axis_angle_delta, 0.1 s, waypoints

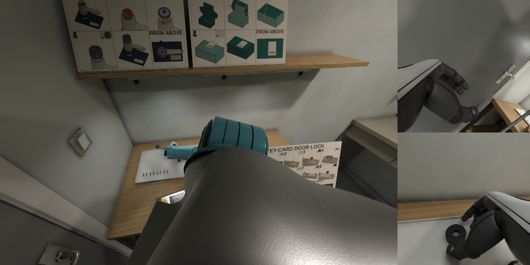R 410 -637 850, 57 -7 -82, -13 -99 0, 35, tips 15 12 124, 16 81 126, 6 43 74. L 117 267 950, 34 -92 -18, -94 -35 -1, 38, tips 15 -20 124, 21 -74 125, 4 -74 125. Base. Head -76 40. Camera 44 -82 1558, 19 -74 -65, -97 -25 0

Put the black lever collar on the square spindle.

right position: 0.5 -0.1 -1.2; rotation: -0.15 -0.67 0.73 0.4; gripper: 3.6; thumb: 0.0 0.0 0.0; index: 0.0 -0.1 0.0; middle: 0.0 0.0 0.0
left position: 0.0 0.0 0.0; rotation: 0.56 0.83 0.05 0.2; gripper: 3.9; thumb: 0.0 0.1 0.0; index: 0.0 0.0 0.0; middle: 0.0 0.0 0.0
head: 0.5 0.0
